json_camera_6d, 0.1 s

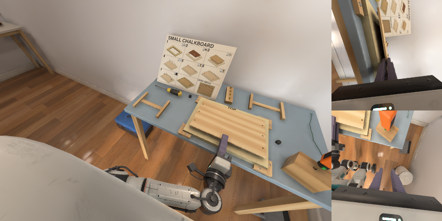R 468 233 201, 0 67 75, 91 31 -28, 30. L 257 123 541, 48 -60 64, 4 -71 -70, 6. Base. Head 24 48. Camera 528, 0 -67 -75
{"right": {"position": [0.468, 0.233, 0.201], "rotation": [0.414, -0.680, 0.606, 0.910, 0.307, -0.277], "gripper": 0.030}, "left": {"position": [0.257, 0.123, 0.541], "rotation": [-0.874, -0.362, 0.324, 0.037, -0.715, -0.698], "gripper": 0.006}, "base": [0.000, 0.000, 0.000], "head": [0.420, 0.841]}

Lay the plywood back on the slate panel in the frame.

{"right": {"position": [0.468, 0.233, 0.201], "rotation": [0.414, -0.680, 0.606, 0.910, 0.307, -0.277], "gripper": 0.030}, "left": {"position": [0.257, 0.123, 0.541], "rotation": [-0.874, -0.362, 0.325, 0.034, -0.711, -0.702], "gripper": 0.016}, "base": [0.000, 0.000, 0.000], "head": [0.420, 0.841]}
